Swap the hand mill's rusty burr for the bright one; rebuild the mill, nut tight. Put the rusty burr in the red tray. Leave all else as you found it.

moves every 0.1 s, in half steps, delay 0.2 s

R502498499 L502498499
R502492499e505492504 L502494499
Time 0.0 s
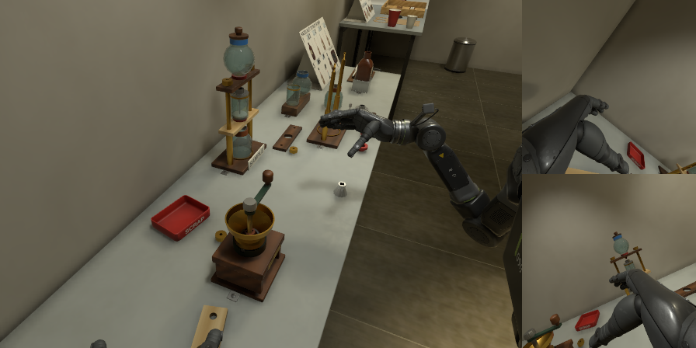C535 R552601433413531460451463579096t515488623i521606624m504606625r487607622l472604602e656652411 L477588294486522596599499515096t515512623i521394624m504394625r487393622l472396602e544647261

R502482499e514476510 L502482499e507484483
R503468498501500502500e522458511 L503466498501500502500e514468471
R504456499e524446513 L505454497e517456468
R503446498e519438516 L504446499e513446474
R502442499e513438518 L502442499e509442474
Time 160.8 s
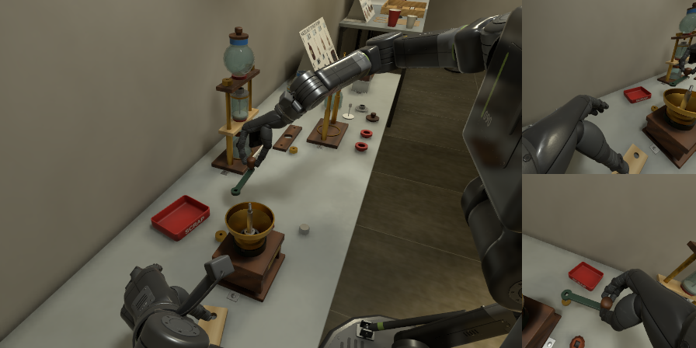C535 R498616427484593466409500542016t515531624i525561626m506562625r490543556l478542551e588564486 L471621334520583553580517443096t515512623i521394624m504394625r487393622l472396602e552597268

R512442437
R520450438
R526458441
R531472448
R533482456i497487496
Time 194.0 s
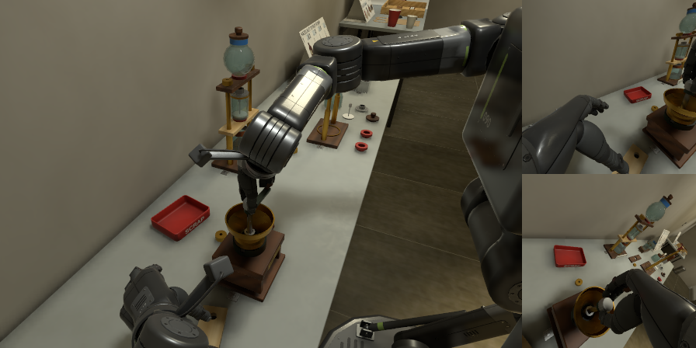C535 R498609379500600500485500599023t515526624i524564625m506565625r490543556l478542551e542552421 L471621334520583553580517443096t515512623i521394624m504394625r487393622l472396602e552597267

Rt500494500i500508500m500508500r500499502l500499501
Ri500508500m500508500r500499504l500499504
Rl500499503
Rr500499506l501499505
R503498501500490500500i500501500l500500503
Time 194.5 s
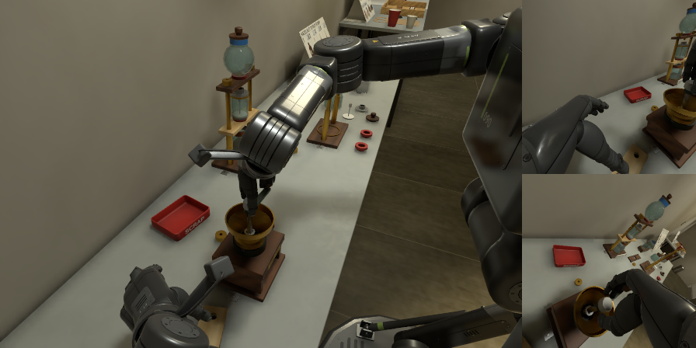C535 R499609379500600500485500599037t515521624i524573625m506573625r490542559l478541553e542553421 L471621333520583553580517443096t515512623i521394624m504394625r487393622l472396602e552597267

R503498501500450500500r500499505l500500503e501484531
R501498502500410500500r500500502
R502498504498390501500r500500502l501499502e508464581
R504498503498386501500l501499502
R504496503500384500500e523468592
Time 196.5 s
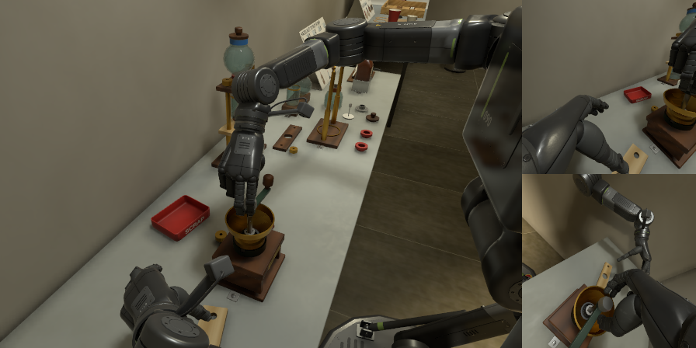C535 R499609379500600500486500401040t515520624i524574625m506574625r490540566l479539560e554551458 L471621334520583553580517443096t515512623i521394624m504394625r487393622l472396602e552597268

R503498501500386500500
R503496501500406500500i500495500m500495500
R503496501501450502500t500504500i500495500m500495500
Ri500495500m500495500
Rt500504500i500495500m500495500
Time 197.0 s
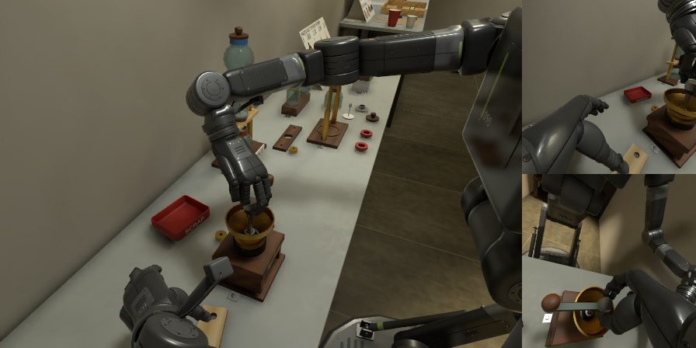C535 R498609378501600499567499426030t515524624i524569625m506569625r490540566l479539560e545555435 L470621333520583553580517443096t515512623i521394624m504394625r487393622l472396602e552597268

Rt500504500i500495500m500495500
R503498501t500504500i500499500m500499500
R503498501500520500500t501504499i499498499m500498499
R501500502500564500500t501509497i499495498m500495497r500500497l500500498e519506571
R502500504500598500500t502512496i499494498m500494497
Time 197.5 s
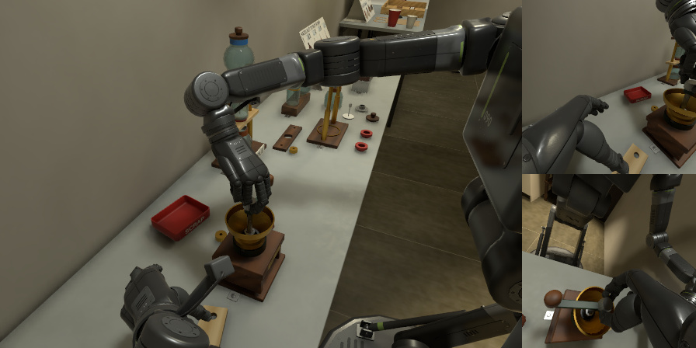C535 R499609378500600500568500427022t514527625i524564626m506565626r490540566l479539560e544555432 L471621334520583553580517443096t515512623i521394624m504394625r487393622l472396602e552597268

R502498504500612500500t501510498m500496499l501500497
R504496503500608500500m500495498r500500497e539490588
R503496501498596501500t502511497i499493498m499494498l501501497e532466571
R503498501499584503500t503512497m499493498r499500497
R501498502501576502500r499500497l500500498
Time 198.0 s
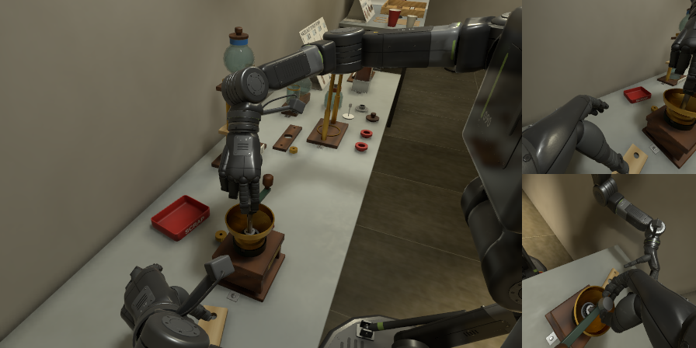C535 R499609379501600501489501401021t514529624i524564625m507564625r491540562l479539556e552555455 L471621334520583553580517443096t515512623i521394624m504394625r487393622l472396602e552597267

R503498501500572500500t502508498i499495499m500496499l500500498e502452512
R503498501500568500500r500501497l500500498
R504498503500568500500l500501498
R504498503500574500500m500496498
R501498502498582501500
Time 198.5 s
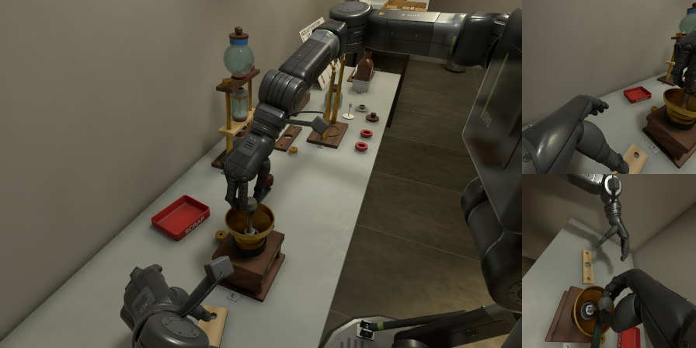C535 R499609379500600501430501428021t514528624i524564625m506564625r490541558l479540553e555544462 L471621334520583553580517443096t515512623i521394624m504394625r487393622l472396602e552597267

R501498502498592501500t502510497i498493498m500493497r500501499l500501499e480516465
R501498502500600500500t502512497i498492498
R501498502500610500500t502510498i499493498m500495498r500501499
R501498502500614500500t502508498i499495498r500501499e463522411
R503498501502612499500t503510497i499495498
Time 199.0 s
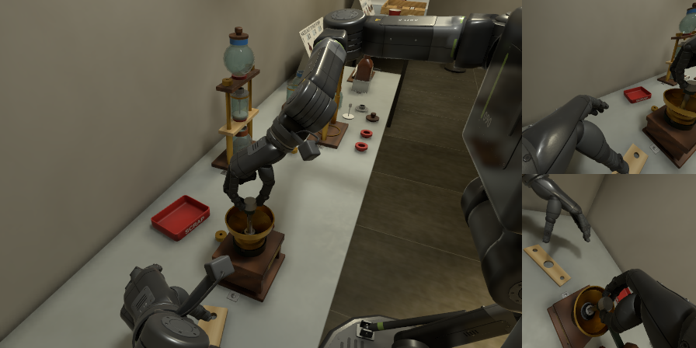C535 R499609379501600500400501501020t514528624i524564625m506564625r490542556l478542551e551546455 L471621334520583553580517443096t515512623i521394624m504394625r487393622l472396602e552597267

R503498501502614499500t503512497i499495498e472524399
R503498501502614499500t503514496i499494498m500495498e478508401
R503498501502614499500e484504405
R503496501502596499500t502507498i499497499m500497499
R504498503500560500500t501500500i500499500m500499500e496504453
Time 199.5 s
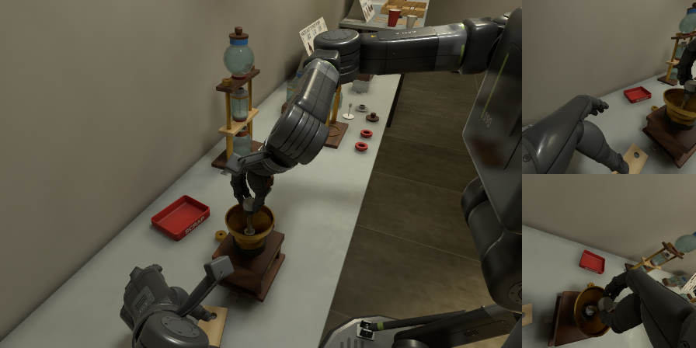C535 R499609379500600499441501581020t514528624i524563625m506564625r490543556l478542551e543552431 L471621334520583553580517443096t515512623i521394624m504394625r487393622l472396602e552597267

R502498504500524500500t500499500i500501500m500501500
Rt500498500i500501500
R503498501500502500500t501498500i500502500m500502500
Rt501498500i500503500m500503500
Rt501493500i500508500m500508500r500498502l500499501
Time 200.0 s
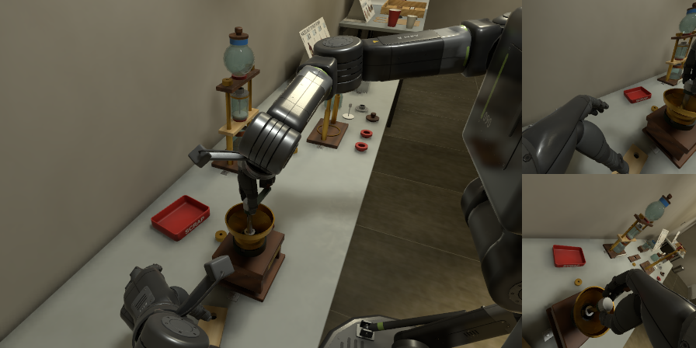C535 R499609379500600500485500599024t513525624i524565625m506565625r490543556l478542551e542553420 L471621334520583553580517443096t515512623i521394624m504394625r487393622l472396602e552597267

Rt501495500m500508500r500498506l501498505
Ri499506500r500500505l500499504
Rr500499503l500499503
R504498503500478500500r500500502l500500502
R501498502498434501500e501480545
